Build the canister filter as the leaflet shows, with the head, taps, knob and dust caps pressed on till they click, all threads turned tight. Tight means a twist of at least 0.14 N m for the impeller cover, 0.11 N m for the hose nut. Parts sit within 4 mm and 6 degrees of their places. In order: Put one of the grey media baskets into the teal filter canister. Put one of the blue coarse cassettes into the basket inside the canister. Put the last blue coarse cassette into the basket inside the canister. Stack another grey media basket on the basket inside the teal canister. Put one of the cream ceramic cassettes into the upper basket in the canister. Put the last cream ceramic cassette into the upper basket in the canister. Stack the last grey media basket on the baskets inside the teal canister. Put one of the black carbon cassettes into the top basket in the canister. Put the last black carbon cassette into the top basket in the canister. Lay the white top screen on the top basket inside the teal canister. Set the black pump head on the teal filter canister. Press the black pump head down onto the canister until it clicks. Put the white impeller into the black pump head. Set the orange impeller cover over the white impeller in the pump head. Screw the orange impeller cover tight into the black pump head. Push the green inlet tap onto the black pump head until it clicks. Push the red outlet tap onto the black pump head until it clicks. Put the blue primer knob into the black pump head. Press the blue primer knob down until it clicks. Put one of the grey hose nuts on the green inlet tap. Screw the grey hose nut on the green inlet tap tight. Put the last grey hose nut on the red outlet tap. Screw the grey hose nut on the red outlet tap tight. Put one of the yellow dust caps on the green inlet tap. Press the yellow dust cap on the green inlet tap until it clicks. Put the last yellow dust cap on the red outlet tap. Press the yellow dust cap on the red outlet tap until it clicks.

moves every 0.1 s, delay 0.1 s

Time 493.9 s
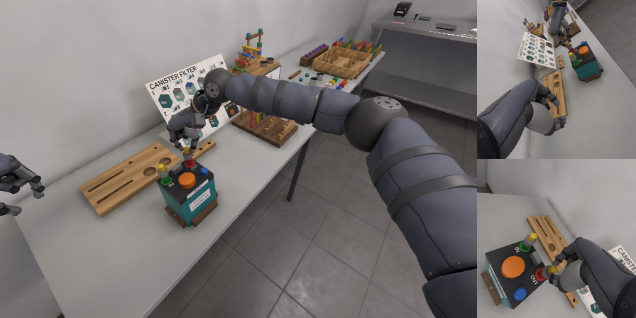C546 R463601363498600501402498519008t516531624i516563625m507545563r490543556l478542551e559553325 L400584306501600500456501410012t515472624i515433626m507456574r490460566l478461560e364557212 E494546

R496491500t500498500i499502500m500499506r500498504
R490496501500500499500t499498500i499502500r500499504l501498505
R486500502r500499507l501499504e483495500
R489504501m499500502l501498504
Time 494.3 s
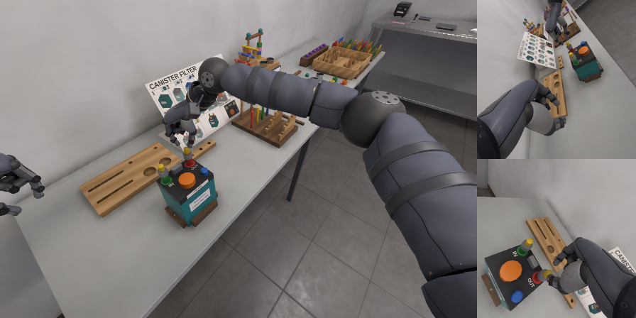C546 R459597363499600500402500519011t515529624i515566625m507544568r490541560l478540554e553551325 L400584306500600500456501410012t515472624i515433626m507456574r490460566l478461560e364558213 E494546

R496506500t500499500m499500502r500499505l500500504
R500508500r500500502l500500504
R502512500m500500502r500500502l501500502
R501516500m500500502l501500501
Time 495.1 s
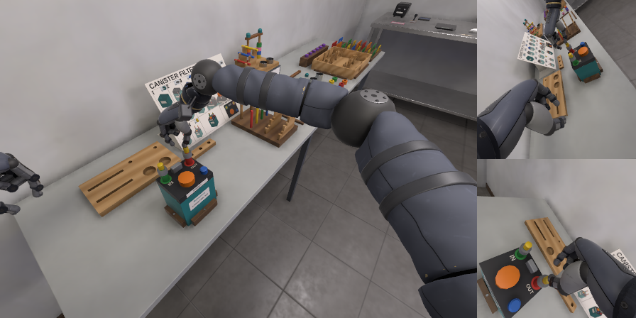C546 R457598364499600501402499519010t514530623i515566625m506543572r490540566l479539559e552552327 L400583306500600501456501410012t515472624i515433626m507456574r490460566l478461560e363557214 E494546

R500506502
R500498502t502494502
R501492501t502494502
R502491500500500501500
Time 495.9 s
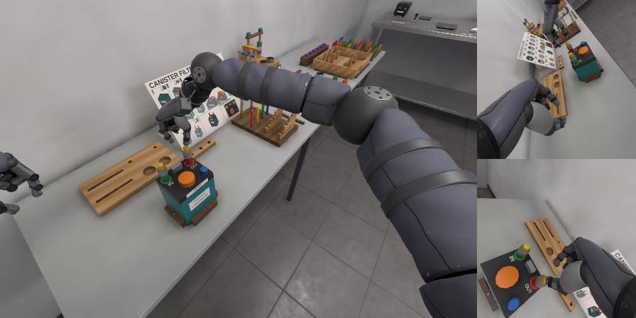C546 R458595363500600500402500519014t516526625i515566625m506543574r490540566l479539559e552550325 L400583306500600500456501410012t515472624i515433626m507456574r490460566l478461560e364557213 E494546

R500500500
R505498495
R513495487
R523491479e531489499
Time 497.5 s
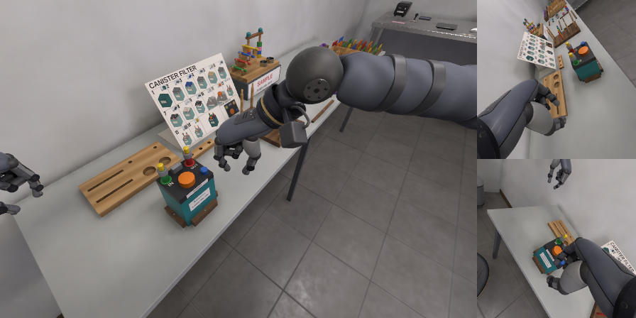C546 R502579321499600500402499521013t515527624i515566625m506543574r490540566l479539559e605539307 L400583306501600500456501410012t515472624i515433626m507456574r490460566l478461560e364557213 E494546

R505498495
hold
R500500501500500500500
hold
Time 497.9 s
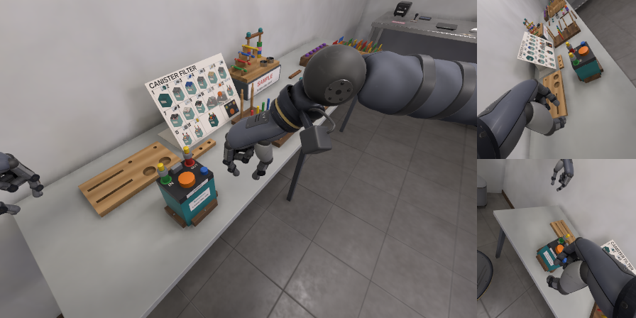C546 R504578319500600500402500521013t515527624i515566625m506543574r490540566l479539559e607539306 L400583306501600500456501410012t515472624i515433626m507456574r490460566l478461560e364557213 E494546

hold
hold
hold
hold
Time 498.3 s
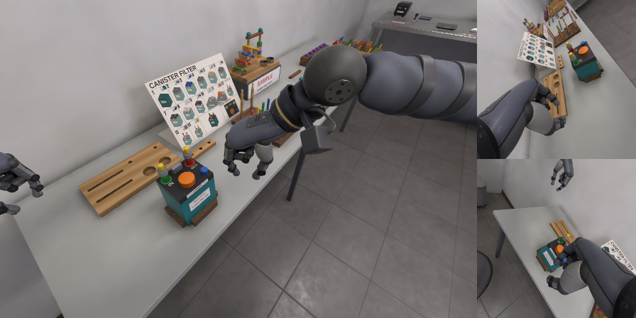C546 R504578319499600500402500521013t515527624i515566625m506543574r490540566l479539559e607539306 L400583306500600500456501410012t515472624i515433626m507456574r490460566l478461560e364557213 E494546

hold
hold
hold
hold
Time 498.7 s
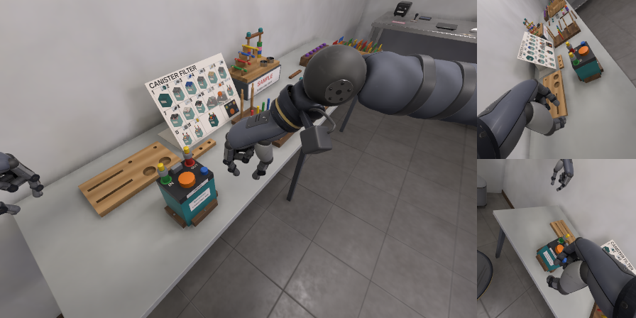C546 R504578319500600500402500521013t515527624i515566625m506543574r490540566l479539559e607539306 L400583306501600500456501410012t515472624i515433626m507456574r490460566l478461560e364557213 E494546

hold
hold
hold
hold
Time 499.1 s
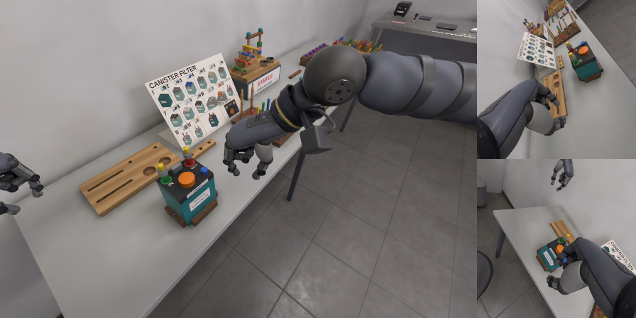C546 R504578319500600500402500521013t515527624i515566625m506543574r490540566l479539559e607539306 L400583306500600500456501410012t515472624i515433626m507456574r490460566l478461560e364557213 E494546

done
